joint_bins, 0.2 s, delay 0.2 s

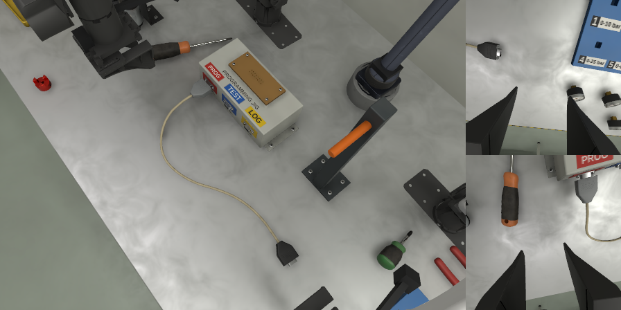R joints 1 24 78 79 87 -1, 388 -286 912, -3 5 -100, -3 100 5, 59. L joints 1 24 77 79 90 1, 397 293 914, 0 -1 -100, 0 100 -1, 75. Camera 506 161 1487, -23 -28 -93, -82 57 3

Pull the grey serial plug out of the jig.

148 114 151 120 128 141 201 128 128 128 128 128 128 255
